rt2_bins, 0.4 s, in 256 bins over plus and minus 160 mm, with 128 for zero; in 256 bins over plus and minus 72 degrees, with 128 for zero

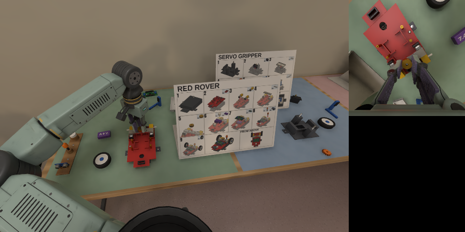R 674 72 87, 0 0 -100, 58 81 0, 23. Base. Head -8 45. Camera 237 -11 573, 70 -10 -71, -14 -99 0

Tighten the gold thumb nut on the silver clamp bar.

0 128 128 128 128 128 128 175 128 128 128 128 128
